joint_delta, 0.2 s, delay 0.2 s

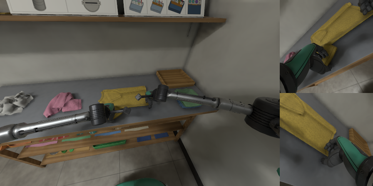R joints 74 50 -84 109 35 -64 68, 539 -139 815, 2 1 -100, 100 4 2, 36, tips 15 21 124, 21 72 126, 4 72 125, -12 72 122, -27 75 109. L joints 75 45 -91 121 28 -79 85, 468 88 815, 3 1 -100, -100 -3 -3, 35, tips 15 -22 124, 21 -72 126, 4 -73 125, -13 -72 122, -27 -74 109. Torso joints 227. Base. Head -9 34. Camera 149 -13 1283, 73 -12 -68, -15 -99 2

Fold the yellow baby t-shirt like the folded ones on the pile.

R499496499492502502497486t500508500i500490499m500493500r500490500l500491500 L499498499495498503499488t501495500i500508500m500508500r500510500l500509500 E499500
